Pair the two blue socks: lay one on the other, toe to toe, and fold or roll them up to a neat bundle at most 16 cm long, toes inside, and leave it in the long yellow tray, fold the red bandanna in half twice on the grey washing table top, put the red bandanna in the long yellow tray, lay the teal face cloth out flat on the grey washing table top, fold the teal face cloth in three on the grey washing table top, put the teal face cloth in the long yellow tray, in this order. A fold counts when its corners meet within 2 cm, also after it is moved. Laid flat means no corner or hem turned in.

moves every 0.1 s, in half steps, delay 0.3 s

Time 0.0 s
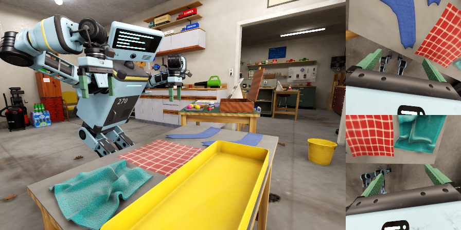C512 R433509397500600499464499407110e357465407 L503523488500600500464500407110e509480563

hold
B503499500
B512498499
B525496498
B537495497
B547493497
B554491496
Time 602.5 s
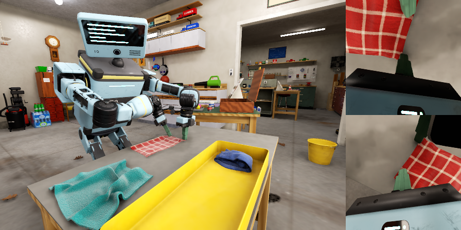C512 R494574480545589493505490401000e427529420 L514576468493600505566501575000e526517541

R461472474509526509500 L482470481504500503500
R456476466512538512522 L470468466503500505520
R453482463514542514500 L459470458503500505500
R455486463512542514508e481504479 L456476455503500505508
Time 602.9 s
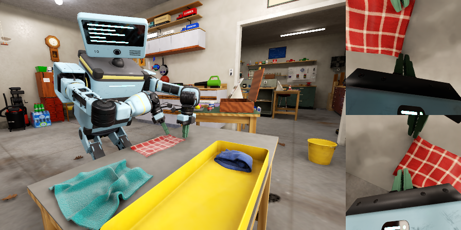C512 R490569478543590492500491400004e425528418 L514573468492600505566501575006e527515542

R462494466509538511500e487490478 L456486453505500505500
R468500469507534511507e489480476 L454496453505500505507
R470502472505532511500e491476477 L454500453504498503500
R472504472503530508506e491474477 L454502453504498503506
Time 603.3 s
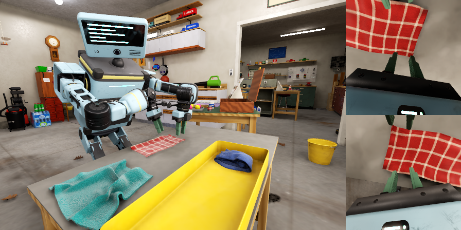C512 R482565471533594491475499403032e421530414 L508567461489599508566502575032e524513531

R473504474503528508500e491474477 L456504455504500503500
R477504477505526509503e491476481 L459502460504500503503
R482502483503520506500e492484487 L470502470502498502500
R489502490501512504500 L480502481
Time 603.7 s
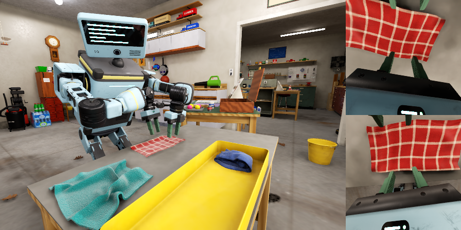C512 R474565464522597487449500414047e419525408 L497566449486598511565501576047e519514519

R495502495 L491502493500500502500
R498500498500502500500 L497500495
hold
hold
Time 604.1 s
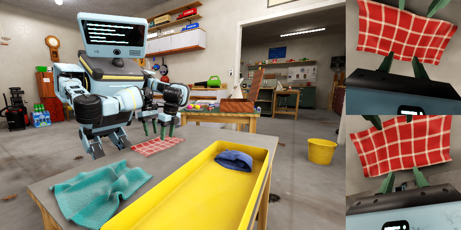C512 R470566460515598487436500423050e417522405 L490566443484598513564500577050e513514511

hold
R500508498 L500508500
R501518496 L498518500
R501530494 L496530499
R501536494 L496536499
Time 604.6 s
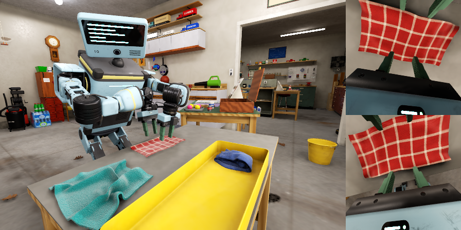C512 R469565460515598487436500424050e417522405 L490566442483598513565501576050e513514510

R499532494 L498532500
R499524496 L498524500
R500516500 L498516500
R502510500 L500510500
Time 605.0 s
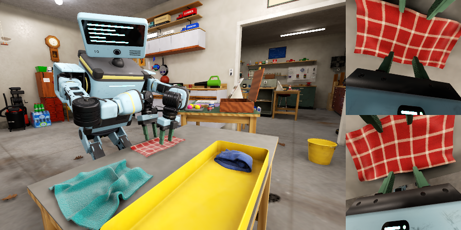C512 R470571459515598487436499424050e415525405 L489572442483598513565501576050e512517510

hold
hold
L500502500
hold
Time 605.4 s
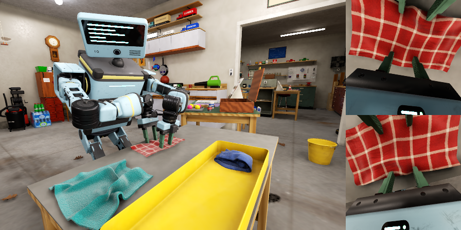C512 R470575458515598487436500424050e414527405 L489576442483598513565501576050e511519510

hold
R500504500
L500504500
L500506500
R500506500500500502490 L500506500500500500490
R498506498 L498506500
R495504495500500502490 L496506497500500500490
R493504491500500500490 L493506493
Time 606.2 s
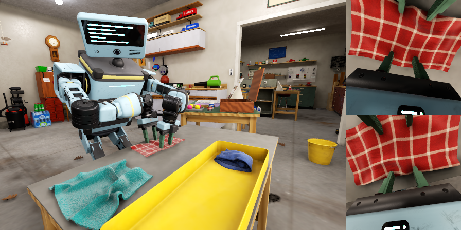C512 R470575458515598487436500424049e414527405 L489576442484598513565501576050e511519510

R493506489500500500490 L491506491
R491504489498500502490 L491506491500500502490
R491506491498500502490 L493506491500500500490
R491506491500500502490 L493506491495500495490
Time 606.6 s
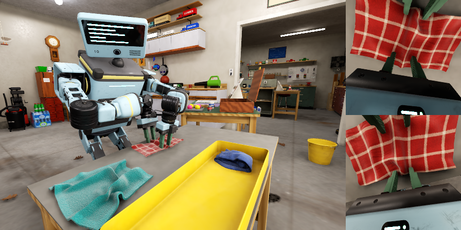C512 R469575457516598488436501424024e413527404 L488576441484598513565500576041e511519509

R491506489500500502493 L491506491490500488490
R491504489500500502494 L491508491488500486490
R491506489 L493506493490500488490
R493506491 L495506493493500493490
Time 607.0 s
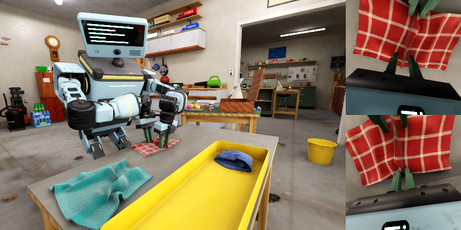C512 R467575456515598487436500423005e411527403 L486576439487599511565500576023e510519508

L497506495496500497494
L498504498500500500495
hold
hold
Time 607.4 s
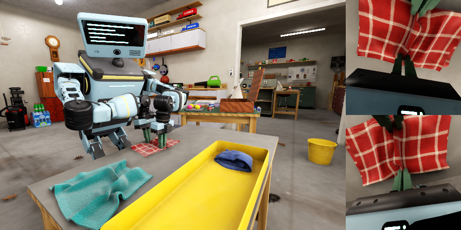C512 R466575454515598487436500423003e410527401 L485576438494600504565500576004e510519509

hold
R498504498498500500508 L500504500500500500508
R500502500498502500500 L502504502
R504502503498502500509 L503504505500498498517
R505502507 L507504507
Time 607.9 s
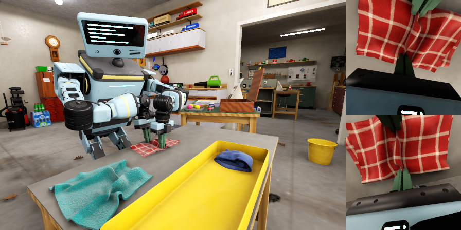C512 R466575454515598487436500423003e409527401 L485576438494600505565500576002e510519508

R505502507500500500508 L507504507502500500508
R507502507 L509504509
R507502507500500500508 L507504509500500500508
R507502507 L507504509
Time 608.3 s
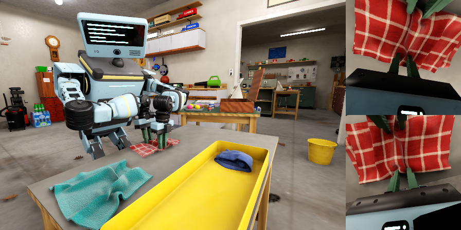C512 R466575455516598486435499424020e410527402 L485576438495600504564500577019e511518509

R507502507500500500508 L507504507502500500509
R507502509 L509504509502500500500
R507502509500500500509 L507504509500500500508
R505502507 L507504509
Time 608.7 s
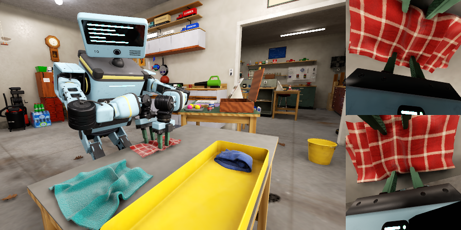C512 R468575456516598486435500424035e412527403 L487576440495600504564500576035e512519511

R505502505 L505504507
R503502505 L505502505
hold
R502502502 L504502503
